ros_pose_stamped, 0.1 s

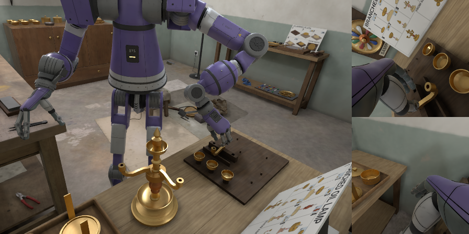R 358 -242 926, 26 33 -91, 79 -62 0, 96, tips 15 -12 123, 21 106 124, 4 106 125, -13 107 122. L 243 379 850, -28 30 -91, -72 -69 0, 23, tips 15 -28 124, 24 -66 125, 6 -66 125, -10 -40 66. Base. Camera 1003 184 1365, -87 1 -49, -2 100 7
right_pose: {position: {x: 0.3580, y: -0.2421, z: 0.9264}, orientation: {x: -0.878, y: -0.427, z: -0.196, w: 0.095}}
right_gripper: {position: 0.0960}
right_thumb: {thumb_x: 0.0150, thumb_y: -0.0120, thumb_z: 0.1231}
right_index: {index_x: 0.0211, index_y: 0.1056, index_z: 0.1242}
right_middle: {middle_x: 0.0040, middle_y: 0.1063, middle_z: 0.1253}
right_ring: {ring_x: -0.0125, ring_y: 0.1067, ring_z: 0.1216}
left_pose: {position: {x: 0.2434, y: 0.3788, z: 0.8497}, orientation: {x: -0.900, y: 0.383, z: 0.192, w: 0.083}}
left_gripper: {position: 0.0232}
left_thumb: {thumb_x: 0.0151, thumb_y: -0.0281, thumb_z: 0.1242}
left_index: {index_x: 0.0238, index_y: -0.0661, index_z: 0.1252}
left_middle: {middle_x: 0.0061, middle_y: -0.0663, middle_z: 0.1253}
left_ring: {ring_x: -0.0098, ring_y: -0.0402, ring_z: 0.0661}
base: {forward: 0.0000, left: 0.0000, turn_left: 0.000}

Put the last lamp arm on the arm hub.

right_pose: {position: {x: 0.3580, y: -0.2419, z: 0.9266}, orientation: {x: -0.878, y: -0.426, z: -0.196, w: 0.096}}
right_thumb: {thumb_x: 0.0149, thumb_y: -0.0120, thumb_z: 0.1231}
left_pose: {position: {x: 0.2448, y: 0.3791, z: 0.8317}, orientation: {x: -0.900, y: 0.383, z: 0.191, w: 0.083}}
left_thumb: {thumb_x: 0.0150, thumb_y: -0.0282, thumb_z: 0.1242}
left_index: {index_x: 0.0238, index_y: -0.0667, index_z: 0.1252}
left_ring: {ring_x: -0.0098, ring_y: -0.0401, ring_z: 0.0655}
base: {forward: 0.0001, left: 0.0000, turn_left: 0.000}
